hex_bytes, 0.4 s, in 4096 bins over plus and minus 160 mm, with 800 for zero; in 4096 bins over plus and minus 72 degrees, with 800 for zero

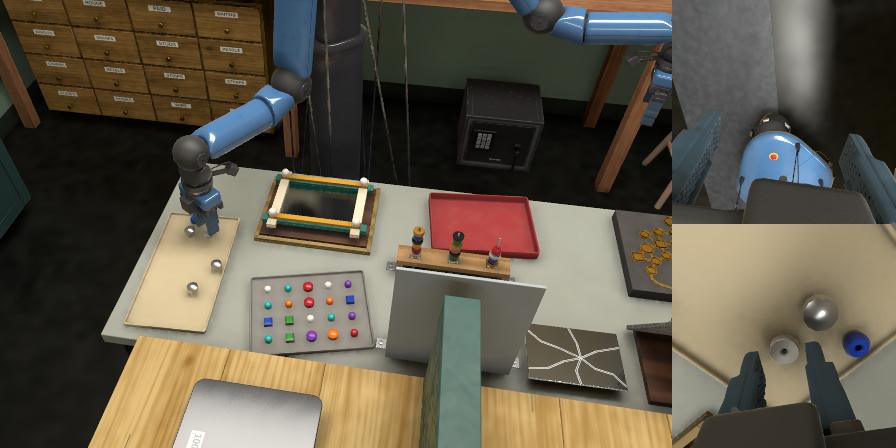R -303 1038 962, 0 100 0, -74 0 67, 34. L 807 908 1250, 0 100 0, -40 0 -92, 94. Base. Camera 1078, 0 73 68, 100 0 0

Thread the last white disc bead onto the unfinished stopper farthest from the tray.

80B8008F7800800800A49800800800800800800000800800800
